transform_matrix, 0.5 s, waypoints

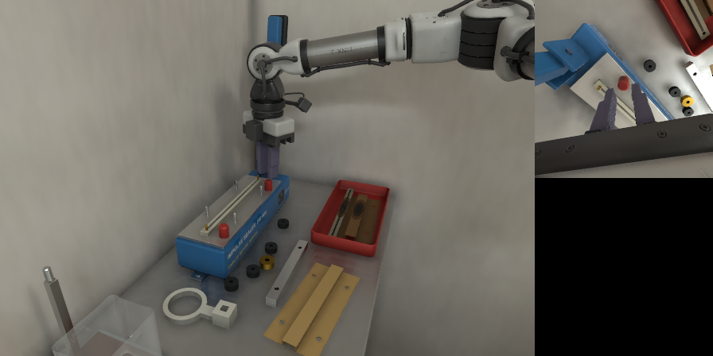R 833 -87 117, 0 -1 -100, -99 11 0, 23. Base. Camera 345 405 428, 64 -64 -43, -71 -71 0
matrix: -0.105 -0.994 0.003 0.833 -0.994 0.105 -0.005 -0.087 0.005 -0.004 -1.000 0.117; gripper: 0.023
base: 0.000 0.000 0.000

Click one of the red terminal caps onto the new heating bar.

matrix: -0.104 -0.995 0.004 0.833 -0.995 0.104 -0.005 -0.087 0.005 -0.005 -1.000 0.091
